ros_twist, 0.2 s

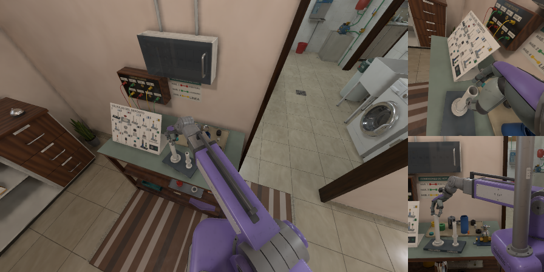R 540 409 221, -18 20 -96, 81 58 -3, 38, tips 15 21 122, 23 74 123, 7 74 123, -9 31 79, -18 32 70. Base. Head 4 49. Camera 34 178 863, 65 4 -76, 7 -100 0

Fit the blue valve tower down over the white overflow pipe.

twist: {linear: {x: 0.091, y: -0.090, z: 0.072}, angular: {x: 0.11, y: -0.04, z: -0.23}}
gripper: {position: 0.049}
thumb: {thumb_x: 0.000, thumb_y: -0.033, thumb_z: 0.000}
index: {index_x: 0.000, index_y: 0.033, index_z: 0.000}
middle: {middle_x: 0.000, middle_y: 0.031, middle_z: 0.000}
ring: {ring_x: 0.000, ring_y: 0.000, ring_z: 0.000}
little: {little_x: 0.000, little_y: 0.000, little_z: 0.000}
cmd_vel: {linear: {x: 0.000, y: 0.000}, angular: {z: 0.00}}
head: {pan: 0.00, tilt: 0.00}
